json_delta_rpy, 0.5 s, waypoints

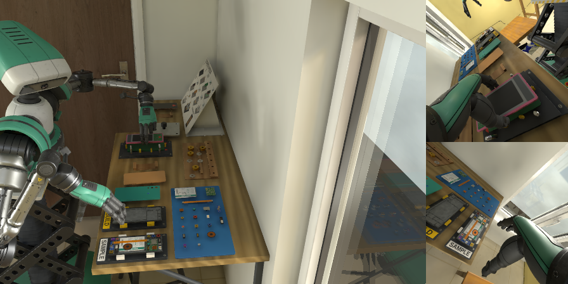R 322 -434 1029, 0 0 -100, 100 0 0, 96, tips 15 -12 123, 21 106 124, 4 106 125, -13 107 122, -28 104 102. L 432 241 917, 1 -1 -100, 0 100 -1, 72, tips 15 -3 124, 24 -89 125, 7 -90 125, -10 -43 56, -22 -42 51. Base. Camera 495 -1339 1761, 13 87 -48, 99 -14 3

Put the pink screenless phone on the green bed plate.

{"right": {"position": {"x": 0.7, "y": -0.7, "z": -0.6}, "rotation": {"roll": 0.0, "pitch": 0.2, "yaw": 0.0}}, "left": {"position": {"x": 0.2, "y": 1.2, "z": -19.7}, "rotation": {"roll": 0.3, "pitch": 0.2, "yaw": -0.1}, "grip": 0.59, "thumb": {"thumb_x": -0.2, "thumb_y": -11.9, "thumb_z": 0.9}, "index": {"index_x": 0.1, "index_y": 6.3, "index_z": 0.5}, "middle": {"middle_x": -0.1, "middle_y": 4.6, "middle_z": -0.2}, "ring": {"ring_x": -0.2, "ring_y": -0.4, "ring_z": -0.3}, "little": {"little_x": 0.4, "little_y": 0.1, "little_z": 0.0}}, "base": {"forward": 0.0, "left": 0.3, "turn_left": 0.0}}
